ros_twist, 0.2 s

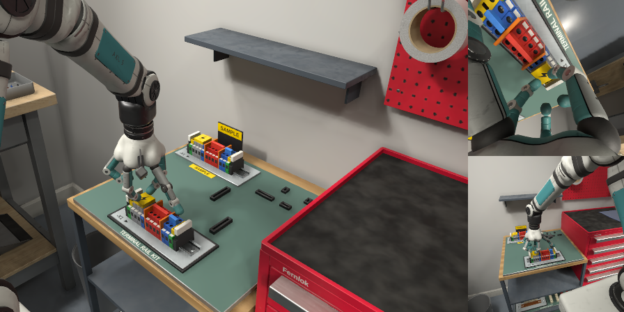R 515 216 95, 1 7 -100, 7 100 7, 102, tips 0 -123 124, 17 -5 147, 16 22 108, -16 22 108, -16 -5 147. Base. Camera 4 -411 650, 70 51 -50, 61 -80 3

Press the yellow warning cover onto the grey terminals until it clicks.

twist: {linear: {x: 0.000, y: 0.000, z: 0.000}, angular: {x: 0.00, y: 0.00, z: 0.00}}
gripper: {position: 0.102}
thumb: {thumb_x: 0.000, thumb_y: 0.000, thumb_z: 0.000}
index: {index_x: -0.007, index_y: 0.002, index_z: -0.003}
middle: {middle_x: 0.000, middle_y: 0.000, middle_z: 0.000}
ring: {ring_x: 0.000, ring_y: 0.000, ring_z: 0.000}
little: {little_x: 0.000, little_y: 0.000, little_z: 0.000}
cmd_vel: {linear: {x: 0.000, y: 0.000}, angular: {z: 0.00}}
